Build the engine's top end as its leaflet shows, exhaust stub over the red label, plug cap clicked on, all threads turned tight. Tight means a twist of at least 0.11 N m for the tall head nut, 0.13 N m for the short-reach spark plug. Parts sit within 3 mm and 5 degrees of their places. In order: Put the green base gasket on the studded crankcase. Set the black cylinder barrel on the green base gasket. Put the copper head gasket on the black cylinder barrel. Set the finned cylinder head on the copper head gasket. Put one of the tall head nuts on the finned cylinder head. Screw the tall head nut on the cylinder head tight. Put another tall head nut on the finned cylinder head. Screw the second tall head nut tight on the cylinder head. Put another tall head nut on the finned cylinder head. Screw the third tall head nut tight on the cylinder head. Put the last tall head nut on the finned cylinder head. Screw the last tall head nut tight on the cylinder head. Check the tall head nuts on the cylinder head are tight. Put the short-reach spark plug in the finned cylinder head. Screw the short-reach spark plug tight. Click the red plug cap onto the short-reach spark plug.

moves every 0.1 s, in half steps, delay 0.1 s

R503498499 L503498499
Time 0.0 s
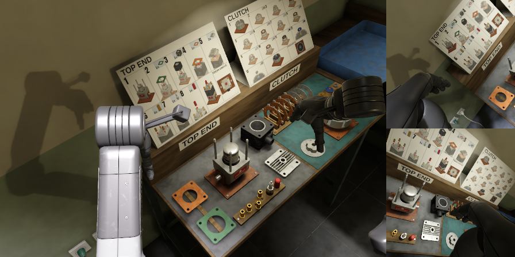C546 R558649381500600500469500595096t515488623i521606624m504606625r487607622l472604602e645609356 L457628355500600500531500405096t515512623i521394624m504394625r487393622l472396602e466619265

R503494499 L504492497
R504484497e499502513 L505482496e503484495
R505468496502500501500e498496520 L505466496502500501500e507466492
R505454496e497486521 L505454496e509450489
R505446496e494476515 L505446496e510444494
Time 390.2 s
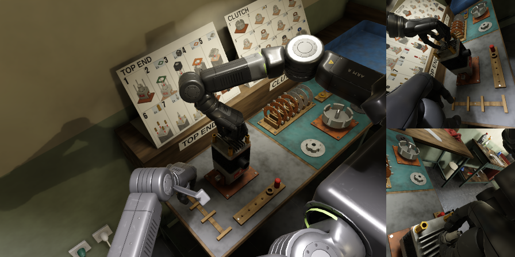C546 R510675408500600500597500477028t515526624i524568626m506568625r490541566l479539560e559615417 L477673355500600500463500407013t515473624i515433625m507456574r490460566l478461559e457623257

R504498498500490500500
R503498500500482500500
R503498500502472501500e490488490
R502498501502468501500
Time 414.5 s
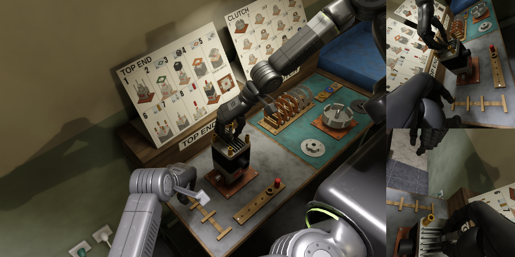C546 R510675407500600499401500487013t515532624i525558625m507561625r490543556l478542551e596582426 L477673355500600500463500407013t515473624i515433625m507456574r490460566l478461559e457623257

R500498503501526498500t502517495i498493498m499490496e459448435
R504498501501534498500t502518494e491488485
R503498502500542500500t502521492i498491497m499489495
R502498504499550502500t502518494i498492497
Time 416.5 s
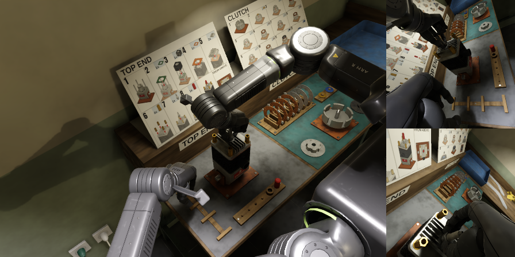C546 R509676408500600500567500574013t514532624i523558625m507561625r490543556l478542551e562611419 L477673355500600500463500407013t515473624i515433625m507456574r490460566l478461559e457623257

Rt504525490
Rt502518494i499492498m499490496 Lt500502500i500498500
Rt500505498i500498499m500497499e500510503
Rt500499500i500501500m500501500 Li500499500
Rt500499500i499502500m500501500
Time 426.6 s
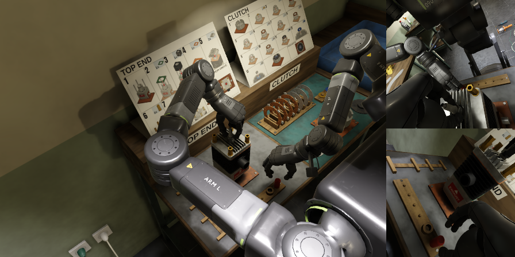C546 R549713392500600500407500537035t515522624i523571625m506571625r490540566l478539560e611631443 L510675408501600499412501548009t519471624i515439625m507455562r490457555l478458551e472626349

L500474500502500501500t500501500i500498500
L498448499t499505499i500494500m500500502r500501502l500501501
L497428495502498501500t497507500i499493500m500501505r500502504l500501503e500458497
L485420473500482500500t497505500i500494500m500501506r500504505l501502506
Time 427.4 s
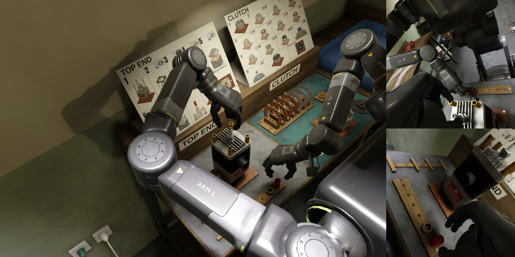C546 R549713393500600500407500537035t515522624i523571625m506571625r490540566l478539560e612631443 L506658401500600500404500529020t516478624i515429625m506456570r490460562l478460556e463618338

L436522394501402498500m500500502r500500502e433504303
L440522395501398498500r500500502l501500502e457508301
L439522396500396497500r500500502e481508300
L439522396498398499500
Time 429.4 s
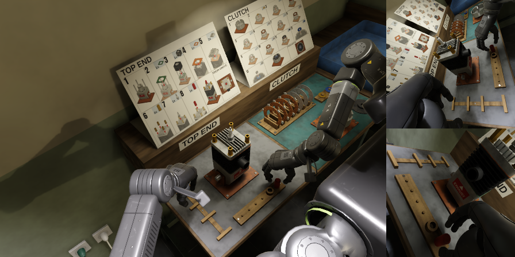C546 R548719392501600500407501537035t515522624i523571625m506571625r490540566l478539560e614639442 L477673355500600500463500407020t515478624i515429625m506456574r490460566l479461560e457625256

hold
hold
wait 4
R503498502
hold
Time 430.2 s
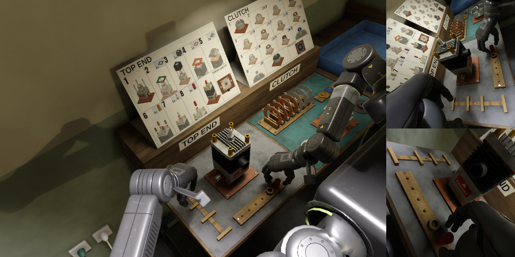C546 R548721392500600500407500537035t515522624i523571625m506571625r490540566l478539560e616643442 L477673355500600500463500407020t515478624i515429625m506456574r490460566l479461560e457625256

hold
hold
Rt500502500i500498500m500497500
Rt500504500i500496500m500495500
Rt500504500m500495500
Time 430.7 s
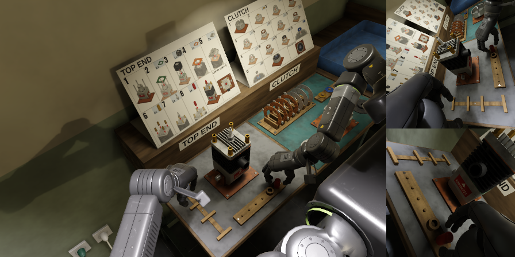C546 R549721392500600500407500537033t515523624i523570625m506570625r490540566l478539560e617643442 L477673355500600500463500407020t515478624i515429625m506456574r490460566l479461560e457625256

Rt500504500i500496500m500495500
Rt500503500i500496500m500495500
Rt500503500i500496500m500495500
Rt500503500i500496500m500495499
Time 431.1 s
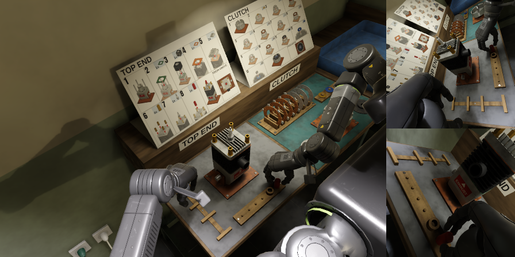C546 R549721392500600500407500537022t515527624i523565625m506563626r490540566l478539560e617643442 L477673355500600500463500407020t515478624i515429625m506456574r490460566l479461560e457625256

Rt500504500i500496500m500495499
Rt500504500i500496500m500495500
Rt500504500i500496500
Rt500499500i500496500m500501500
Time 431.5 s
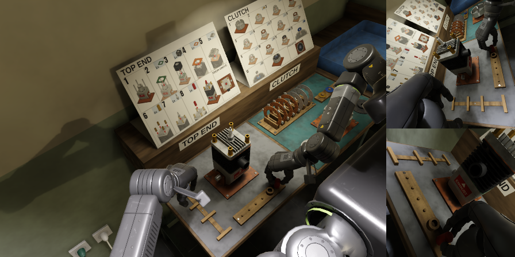C546 R549721392500600500407500537014t515530624i524561625m506558625r490540566l478539560e617643442 L477673355500600500463500407020t515478624i515429625m506456574r490460566l479461560e457625256

Rt500503499i500499500m500498499
Rt500511497i499497499m500495498r500500498l501500498
Rt501516496i499496498m500493497r500500497
Rt501514496i499495498l501500497
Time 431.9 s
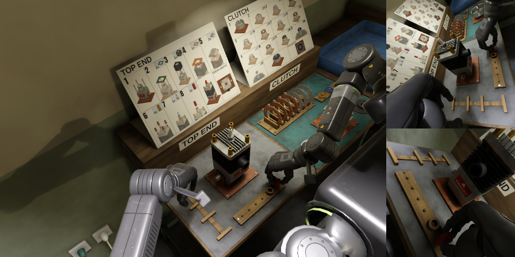C546 R549721392500600500407500537013t515531624i523560625m506558625r490540565l479539559e617643442 L477673355500600500463500407020t515478624i515429625m506456574r490460566l479461560e457625256

R503490500i499494498m500493497r500500497
R502478501r500500497l501500497
R498460503498500499500r500500497
R493446505497500495500
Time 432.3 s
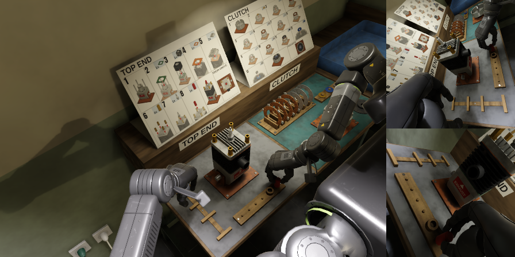C546 R549718392500600500407500537012t516532624i524560625m507558625r490540561l479539555e617642442 L477673355500600500463500407020t515478624i515429625m506456574r490460566l479461560e457625256

R485420509493500489500r500501497l500500498e484416508
R481396511491500485500
R481376511493500487500t501513496i499493498m499492497r500501497l500500498
R484372508496500489500t501514496l500501498
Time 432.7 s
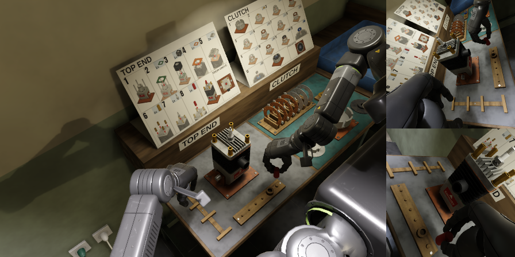C546 R546703394507600496407508537012t516532624i524560625m507558625r490541558l479539553e615629443 L477673355500600500463500407020t515478624i515429625m506456574r490460566l479461560e457625256

R484372508498500496500t501515495i499492497m499491496r500501498e513396487
R477374510500500500500t502517495i498491497l500501499e512402481
R463380514503500505500t502518494r499501499l500501499
R448388521505500509500t501515495i499493497m500492496r499501499
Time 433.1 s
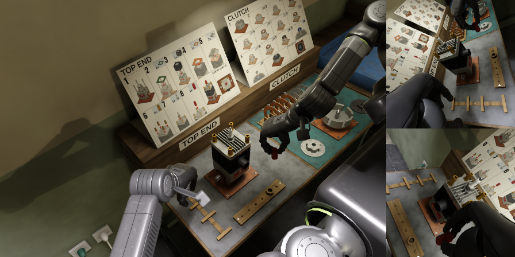C546 R542679396509599495408510537011t516532624i524559625m506557625r490542556l478541551e617609441 L477673355500600500463500407020t515478624i515429625m506456574r490460566l479461560e457626256

R429402529506500512500t501512496i499494498m500494497r500502499
R417414534504500511500l500501500
R408426537504500508500r500501500e454468484
R405434540503500505500e448472485
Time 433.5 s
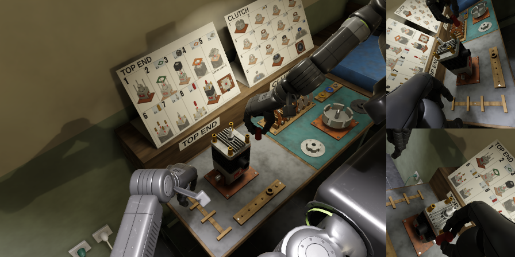C546 R528661401503600499407503537012t516532624i524560625m506557625r490543556l478542551e615599438 L477673355500600500463500407020t515478624i515429625m506456574r490460566l479461560e457626256

R409452538e443482486
R423472534t501513496i499493498m499493497e449494491
R453498521t501514496
R481516511t501515495i499492497m500492496
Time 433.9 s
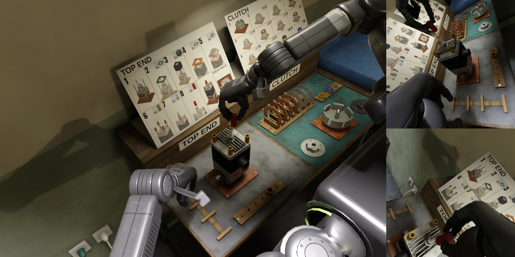C546 R511653407501600500407501537012t516532624i524560625m506557625r490543556l478542551e605595436 L477673355500600500463500407020t515478624i515429625m506456574r490460566l479461560e457625256

R500518503t501516495m500492496
R506508499500500503500t501512497i499494498m500494497
R506500499
hold
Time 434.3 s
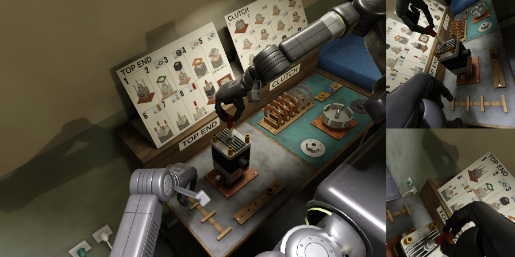C546 R510656408501600500407501537012t516532624i524559625m506557625r490543556l478542551e603597436 L477673355500600500463500407020t515478624i515429625m506456574r490460566l479461560e457625256

Rt501513496
hold
hold
hold
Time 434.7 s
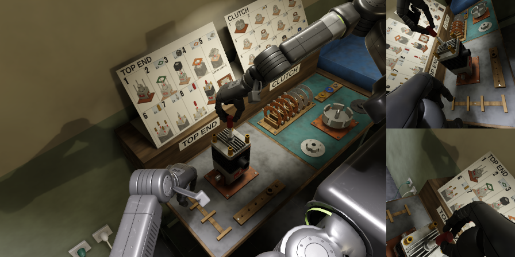C546 R510656408500600500407500537012t516532624i524559625m506557625r490543556l478542551e603597436 L477673355500600500463500407020t515478624i515429625m506456574r490460566l479461560e457625256

hold
R506500499503500502500
R507502498505500504500
R506504499
R504506501
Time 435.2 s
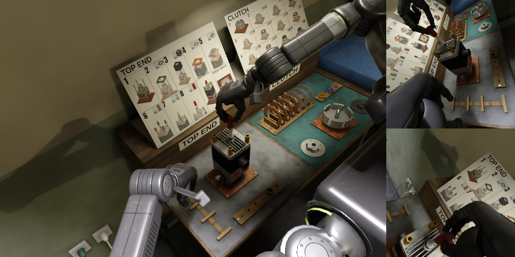C546 R510656408499600502407498537012t516532624i524559625m506557625r490543556l478542551e603597436 L477673355500600500463500407020t515478624i515429625m506456574r490460566l479461560e457625256

R504512501
R503516500
R503518500
R503516500
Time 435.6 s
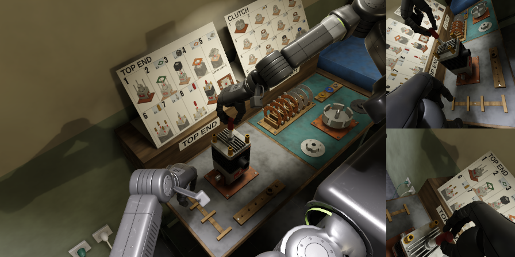C546 R510659408499600502407498537012t516532624i524559625m506557625r490543556l478542551e603598436 L477673355500600500463500407020t515478624i515429625m506456574r490460566l479461560e457625256

R503510500
hold
hold
R503498500
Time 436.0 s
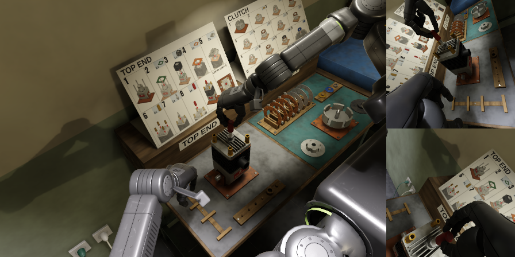C546 R510661408499600502407498537012t516532624i524559625m506557625r490543556l478542551e602600437 L477673355500600500463500407020t515478624i515429625m506456574r490460566l479461560e457625256

hold
Rt502519493i498490496m499490495
Rt502525490i497487495m499487494
R503502500
R503508500t502525490
R503514500
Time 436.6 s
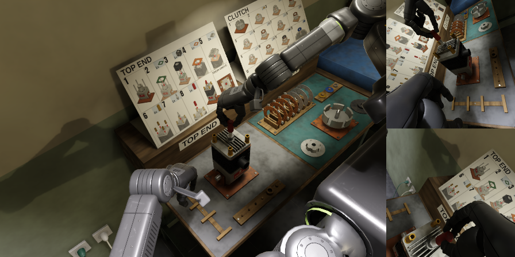C546 R510661408499600502407498537010t516533624i523559625m506557625r490543556l478542551e602600437 L477673355500600500463500407020t515478624i515429625m506456574r490460566l479461560e457625256

R504518501
R504520501
R504520501
R504524501t503528488i498485494m500486492
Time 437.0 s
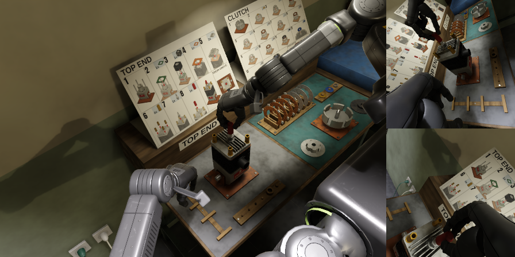C546 R510664408498600502407498537010t516533624i523559625m506556625r490543556l478542551e602601437 L477673355500600500463500407020t515478624i515429625m506456574r490460566l479461560e457625256

R504528501t503532486i497483493m499484491e493506499
R503530500t504535483i497482493m499483491
hold
Rm503489494
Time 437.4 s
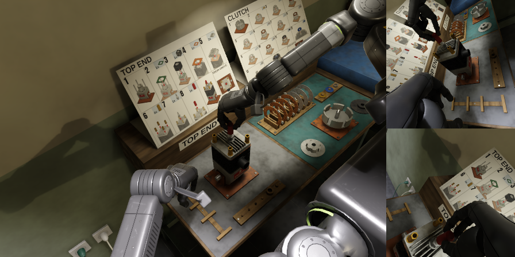C546 R510664408497600502407497537006t515534623i523560625m502551622r490543556l478542551e602601437 L478673354500600501463500407020t515478624i515429625m506456574r490460566l479461560e457625256

Rt504533484
hold
R500524503
R500516503
R500508503
R499500504
